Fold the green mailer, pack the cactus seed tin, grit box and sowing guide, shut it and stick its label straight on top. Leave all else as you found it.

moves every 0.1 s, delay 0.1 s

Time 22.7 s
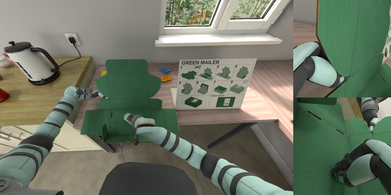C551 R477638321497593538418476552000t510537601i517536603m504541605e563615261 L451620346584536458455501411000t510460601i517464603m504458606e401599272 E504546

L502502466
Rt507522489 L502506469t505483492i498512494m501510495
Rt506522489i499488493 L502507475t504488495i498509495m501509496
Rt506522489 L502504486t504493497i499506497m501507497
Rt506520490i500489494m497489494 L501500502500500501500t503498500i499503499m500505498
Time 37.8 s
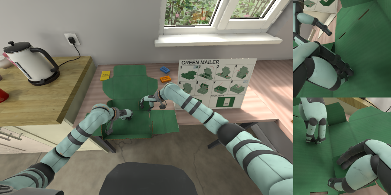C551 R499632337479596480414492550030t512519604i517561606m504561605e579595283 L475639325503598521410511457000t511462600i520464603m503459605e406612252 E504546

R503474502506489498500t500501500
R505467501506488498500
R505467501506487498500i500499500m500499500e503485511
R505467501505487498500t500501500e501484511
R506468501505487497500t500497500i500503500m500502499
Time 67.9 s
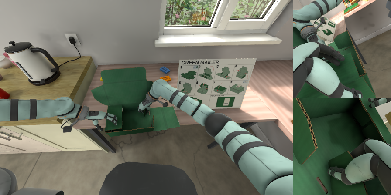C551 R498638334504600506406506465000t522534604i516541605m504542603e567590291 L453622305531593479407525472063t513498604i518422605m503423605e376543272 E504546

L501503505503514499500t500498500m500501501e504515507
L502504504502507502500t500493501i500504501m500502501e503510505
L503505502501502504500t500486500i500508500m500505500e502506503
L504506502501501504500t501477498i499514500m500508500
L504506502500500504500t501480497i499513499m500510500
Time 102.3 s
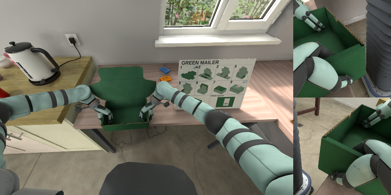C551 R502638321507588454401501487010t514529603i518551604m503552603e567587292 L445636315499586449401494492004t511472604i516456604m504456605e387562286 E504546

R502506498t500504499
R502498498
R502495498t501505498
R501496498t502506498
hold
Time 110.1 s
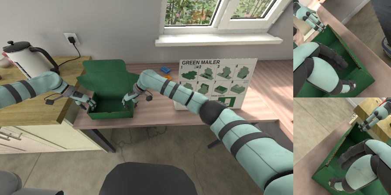C551 R481618331501599490400501494028t512519604i518560605m503560605e562578296 L422618329501600490400500496028t513481604i517440605m503440606e376550271 E504546

R538472480 L537474495500485499500
R544478479 L540480496500483499500t500505500i500496500m500496500
R545479479 L540481496500483498500t500505500i500496500m500496500
R544479479 L536480496500483498500i500496500m500496499
R544479479 L532479497499483497500t500506500i500494500m500494499
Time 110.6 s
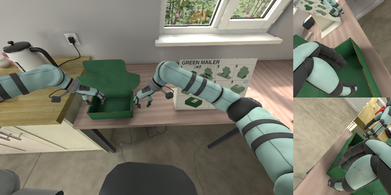C551 R500603321501600490400500495028t512519604i518560605m503560605e585573294 L441604327504599491405501469039t512487604i517435605m503435606e375542269 E504546

R539482481 L525477498498484496500t500504500i500496500m500496500
R530486485 L518475499497484495500t500508500i500492500m500492500
R520491490 L510474502496485494500t500504500i500497500m500497500
L502472505495486493500t500508500i500493500m500493500
R502498499 L502471507495486494500t500509500i500491500m500491500e501487498
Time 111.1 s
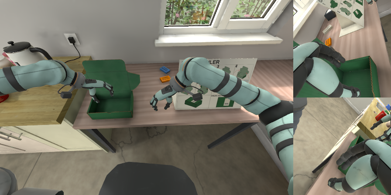C551 R517594313501599490400500494028t512519604i518560605m503560605e602568288 L452592327515598489419506441056t512495604i518426605m503426605e375537269 E504546

L508470508496485495500
L513473507498486496500
L515479505500489497500
L512487503500493498500
L506494501500497499500
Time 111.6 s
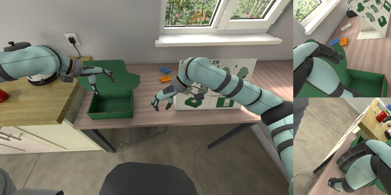C551 R518595313501599489400501494028t512519604i518560605m503560605e603568287 L457578332526596489437508422074t512504604i518418606m503418605e376531270 E504546

R500499499
hold
hold
hold
hold
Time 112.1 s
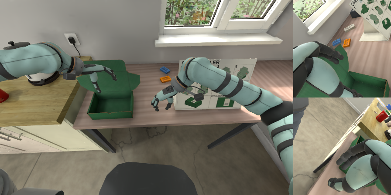C551 R518595313501599489400501494028t512519604i518560605m503560605e603568287 L459577332528596490440509421074t512504604i518417606m503417605e377531271 E504546

B503495501
B508485503
B513475506
B519466508
B523458510
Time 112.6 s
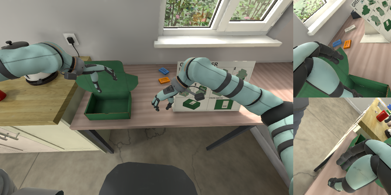C551 R519594313502599489400501494028t512519604i518560605m503560605e604568287 L460577333528595490440509421074t512504604i518417606m503417605e378531272 E504546

B527451511
B529447512
B531444513
B531443513
B531444513
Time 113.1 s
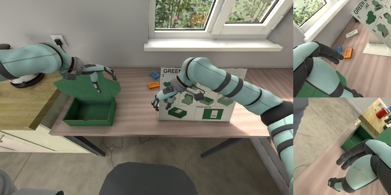C551 R518595313501599489400501494028t512519604i518560605m503560605e600568286 L459577332528596490440509421074t512504604i518417606m503417605e374531270 E504546

B529448512
B526453511
B522459509
B518467508
B513476506
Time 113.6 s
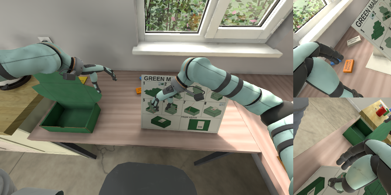C551 R518595312501599489400500494028t512519604i518560605m503560605e600567286 L458577332527596489440508421074t512504604i518417606m503417605e374531269 E504546

B508486503
hold
hold
hold
hold
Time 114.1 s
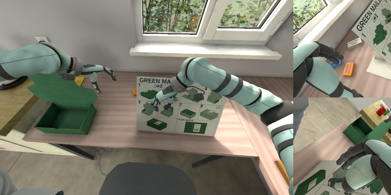C551 R518594312501599489400501494028t512519604i518560605m503560605e603567287 L459577332528596490440509421074t512504604i518417606m503417605e377531270 E504546

hold
hold
hold
hold
hold
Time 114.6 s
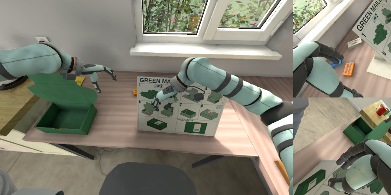C551 R518595313501599489400501494028t512519604i518560605m503560605e602568287 L459577332527596489440509421074t512504604i518417606m503417605e376531270 E504546

L503505506499497499500
L508513515498493499500
L513521525496488499500
L516526532496485498500
L515529535497484498500
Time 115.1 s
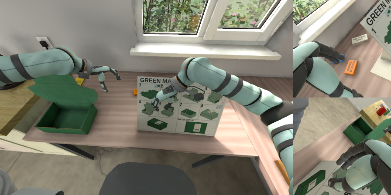C551 R518595313501599489400501494028t512519604i518560605m503560605e603568288 L463584341531595489451506413074t512504604i518417606m503417605e380535277 E504546

L513529536498483499500
L511528536499483498500
L510528536500483498500
L511528535501482498500
L512528534502482498500
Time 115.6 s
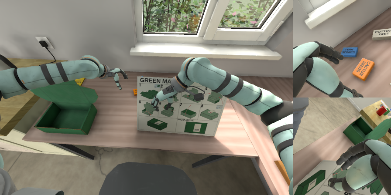C551 R518595312501599489400501494028t512519604i518560605m503560605e603568287 L469601361537593495479503402074t512504604i518417606m503417605e391547292 E504546

L515529530502482498500
L519529526501482497500
L525530519500482497500
L529529513499483497500
L527524508499487497500
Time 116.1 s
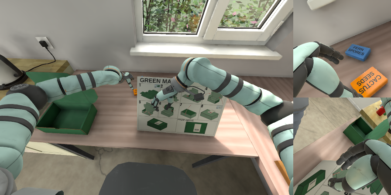C551 R518595312501599489400501494028t512519604i518560605m503560605e603567287 L480618376541591507512502401074t512504604i518417606m503417605e407563301 E504546

L521516503499491498500
L511507500499495499500
L504501499
hold
hold
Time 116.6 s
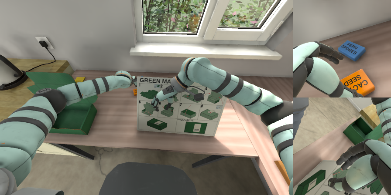C551 R518595312501599489400501494028t512519604i518560605m503560605e603567287 L487624378543590510524500403074t512504604i518417606m503417605e417570303 E504546

hold
hold
L499499499
hold
L499498499
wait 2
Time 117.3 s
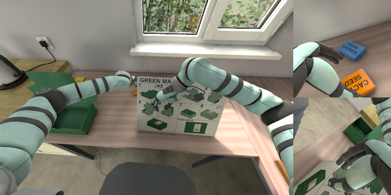C551 R518595312501599489400501494028t512519604i518560605m503560605e603568287 L487624378543590510523500403074t512504604i518417606m503417605e417571303 E504546

hold
L500509499
L501520499500499500500e508509499
L501523499
L500522499
L500518498
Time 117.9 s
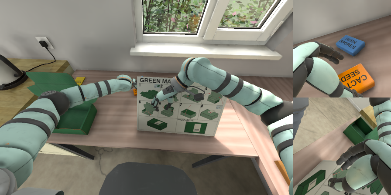C551 R518595312501599489400501494028t512519604i518560605m503560605e603568287 L487632378542590510524500403074t512504604i518417606m503417605e419574303 E504546

L500512498
L500506499
hold
hold
Lt501497500i500502500m500503500
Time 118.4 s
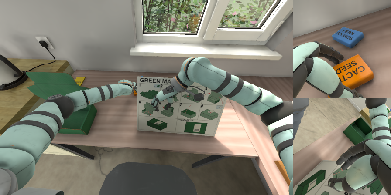C551 R518595312501599489400501494028t512519604i518560605m503560605e603568287 L487638378542590510524500403074t512504604i518418606m503417605e421577302 E504546

Lt501495500i500504500m500505500
Li500504500m500505500
Lt500495500i500504500m500505500
Lt500495500i500504500m500505500
Lt500495500i500504500m500505500
Lt500495500i500504500m500505500
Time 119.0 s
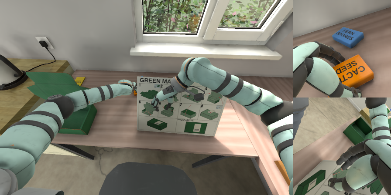C551 R518595312501599489400501494028t512519604i518560605m503560605e603568287 L487638378542590510524500403059t513496605i517424606m503425605e421577302 E504546

Lt500495500i500504500m500505500
Lt500496500i500504500m500505500
Lt499500500i500504500m500502500
Lt500501500i500504500m500499500
Li500504500m500499500
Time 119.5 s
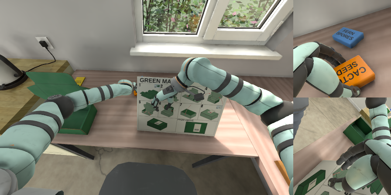C551 R518595312501599489400501494028t512519604i518560605m503560605e603568287 L487638378542590510524500403051t513493605i517430606m503430605e421577302 E504546

Lt500495500i500501500m500502500
Lt500490500i500503500m500503500
Lt501487499i500505499m500504499
hold
Li500507499m500505499
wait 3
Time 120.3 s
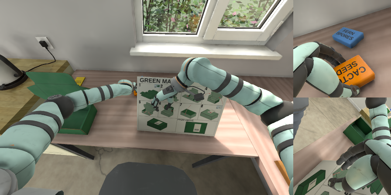C551 R518595312501599489400501494028t512519604i518560605m503560605e603568287 L487638378542590510524500403048t513491604i518430605m503430605e421577302 E504546

hold
R499499499
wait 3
L500491498
L500482498
L500474499
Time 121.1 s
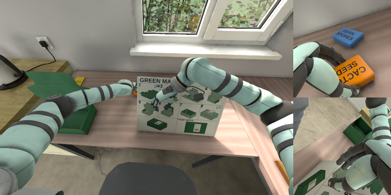C551 R518595312501599489400501494028t512519604i518560605m503560605e602568287 L487637378542590510524500403048t513491604i518431605m503430605e421577302 E504546

L500469499e494483505
L500471499
L500479499
L500489499
L500495499
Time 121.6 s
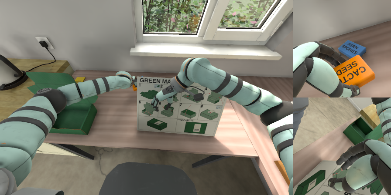C551 R518595312501599489400501494028t512519604i518560605m503560605e602568287 L487624378542590510524500403048t513491604i518431605m503430605e417570304 E504546

hold
hold
E502500
E519500
E548500
E579500
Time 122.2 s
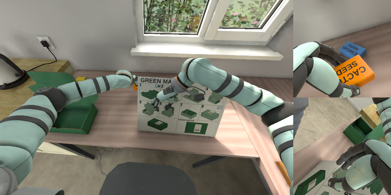C551 R519595312501599489400501496028t512519604i518560605m503560605e604568285 L490623378543590510522500403048t513491604i518431605m503430605e419570305 E505546

E596500
E593500
Lt499489499i500507500 E568500
hold
hold
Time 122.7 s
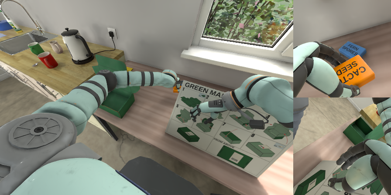C550 R553595297496599490408501539028t512519604i518560605m503560605e618568237 L555624369543590491479500402048t513491604i518431605m503430605e459570333 E530546

hold
hold
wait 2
L499497499
L497488501501503499500
L494476504501506497500t501489499
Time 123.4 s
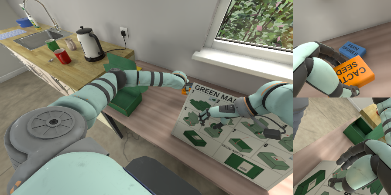C550 R557595294496599490410501544028t512519604i518560605m503560605e619568230 L563623366542590488474500404048t512491604i518431605m503430605e465570335 E534546

L490463506501511496500
L487454507500514496500
L483451504500516495500e476468508
L480452500501517494500
L476455495501517494500
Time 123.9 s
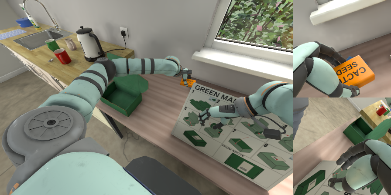C550 R557595294496599490410501544028t512519604i518560605m503560605e619568230 L557604368545587480454504411048t512491604i518431605m503430605e454558339 E534546

L473458490500517494500
L469463484500517494500
L465468480500517494500
L462474476500516494500
L460480474500515494500
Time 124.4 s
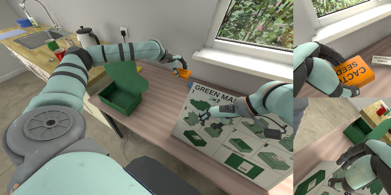C550 R557595294496599490410501544028t512519604i518560605m503560605e619568230 L541583362547582467430512430048t512491604i518431605m503430605e434547337 E534546

L457487473499514495500t502489499
L456493473499512497500
L455498474500509498500
L454503475500507498500
L453508479499505499500
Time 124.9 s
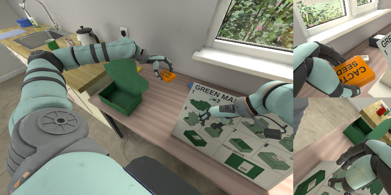C550 R557595294496599490410501544028t512519604i518560605m503560605e619568230 L518577349545579458418519447048t514491604i518431605m503430605e412544326 E534546

L452513482
L453517487499499502500e473484470
L454520492500497503500e479481472
L459521497500496504500e486484478
L465520500499495505500e487497482
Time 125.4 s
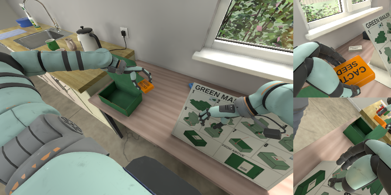C550 R557595294496599490410501544028t512519604i518560605m503560605e619568230 L493585341544579458417518447048t514491604i518431605m503430605e396535310 E534546

L466520504499493505500e483511481
L463523510500490506500e483519481
L462526516501488508500e486520484
L464527520501487509500e491518489
L468528523501486509500t499489499e497507496
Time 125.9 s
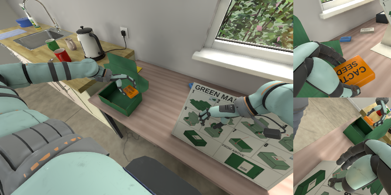C550 R557595294496599490410501544028t512519604i518560605m503560605e619568230 L475597345542583463424511436048t514491604i518431605m503430605e387541300 E534546

L473530526501485509500e503500505
L478534524501487508500
L485540516500491506500
L492547507500495504500
L497549502
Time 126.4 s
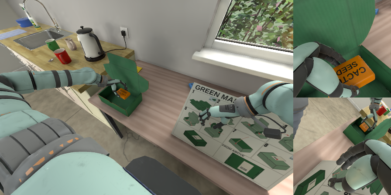C550 R558595294496599490410501544028t512519604i518560605m503560605e619568230 L459618359537589474442500419048t513491604i518431605m503430605e388546301 E534546

L500543499
L501528498
L501513498
L501504499
Lt500493500i500504500m500503500
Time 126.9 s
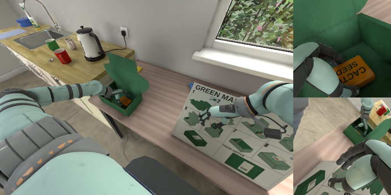C550 R558595294496599490410501544028t512519604i518560605m503560605e619568230 L459638360536590474443500418048t513491604i518431605m503430605e390563302 E534546

Lt500499500i500501500m500501500
Lt500501500i500499500m500499500
Lt500501500i500498500m500498500
Lt500502500i500498500m500498500
Lt500502500i500497500m500497500
Lt500507500i500493500m500493500
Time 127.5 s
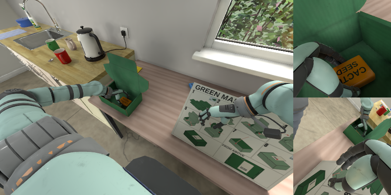C550 R557595294496599490410501544028t512519604i518560605m503560605e619568230 L458638360536590475443500418053t513494604i518429605m503429605e390563302 E534546

Lt500507500i500493500m500493500
hold
Lt500502500
hold
hold
L499487497
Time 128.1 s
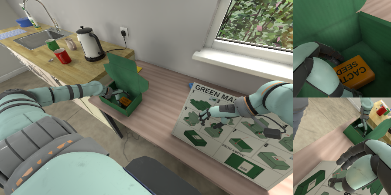C550 R557595294496599490410501544028t512519604i518560605m503560605e619568230 L459638360536590475443500418067t513501604i518421605m503421605e390563302 E534546

L498475496
L497463494
L497454492t500501500i500499500m500499500
L501451489501503500500e497454495
L507452485502506500500t500503500i500497500m500497500e499460494
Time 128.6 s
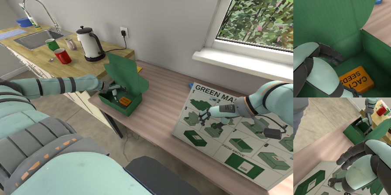C550 R558595294496599490410501544028t512519604i518560605m503560605e619568230 L457623358536590475443500418068t513501605i518421605m503421605e388549301 E534546

L515456479504510501500t500502500e498472491
L520460474505514502500t500502500i500497500m500497500e496486489
L522462472505516502500t500502500i500498500m500497500e494500489
L523464472506516502500t500503500i500498500m500497500
L523464472506516502500i500498500m500497500
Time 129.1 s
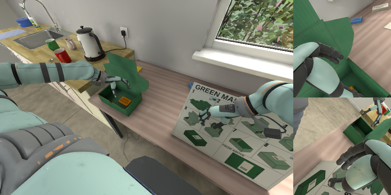C550 R557595294496599490410501544028t512519604i518560605m503560605e619568231 L465601347528593475428504431075t512504604i518417605m503417605e386536296 E534546

L524464471506516502500t500502500i500498500
L524464471506516502500
L523466472505516501500
L519472477504513501500
L513480484503509501500
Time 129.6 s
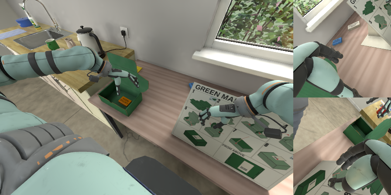C550 R557595294496599490410501544028t512519604i518560605m503560605e619568231 L476584334518596480412507454081t512507604i518414605m503414605e386534296 E534546

L507489491501505500500
hold
L500498498500500500500
hold
hold
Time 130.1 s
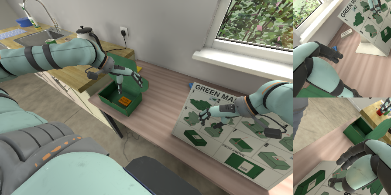C550 R557595294496599490410501544028t512519604i518560605m503560605e619568231 L481577329515597481407507465081t512507604i518414605m503414605e387533297 E534546

hold
hold
hold
L501499498
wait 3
B500500498
L500498499 B499501493
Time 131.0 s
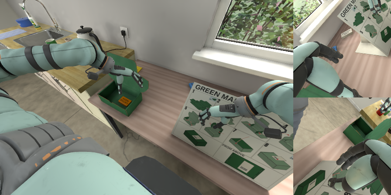C550 R557595294496599490410501544028t512519604i518560605m503560605e619568231 L481577328515597481407507464081t512507604i518414605m503414605e387533298 E534546

B498503484
B497505476
B496506468
B495507461
B494508453
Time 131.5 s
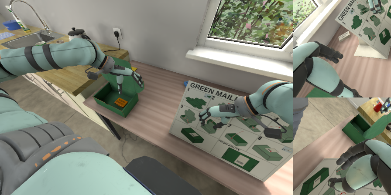C550 R557595294496599490410501544028t512519604i518560605m503560605e619568231 L481577329515597481407507464081t512507604i518414605m503414605e387533297 E534546

B493510446
B492511440
B492512436
B492513431
B491513427
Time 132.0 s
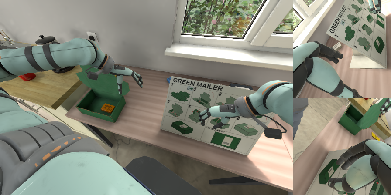C550 R557595294496599490410501544028t512519604i518560605m503560605e619568231 L481577329514597481407507464081t512507604i518414605m503414605e387533298 E534546

B490514423
B490515421
B490515419
B490515418
B491515419
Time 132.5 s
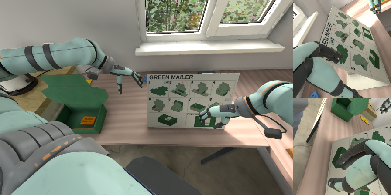C550 R557595294496599490410501544028t512519604i518560605m503560605e619568231 L481577329514597481407507464081t512507604i518414605m503414605e387533298 E534546

B491515420
B490514422
B490513425
B491513428
B492513432
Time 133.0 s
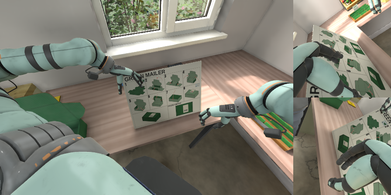C550 R557595294496599490410501544028t512519604i518560605m503560605e619568230 L481577329514597481407507464081t512507604i518414605m503414605e387533297 E534546

B492512437
B493510443
B494509450
B495508457
B495507464
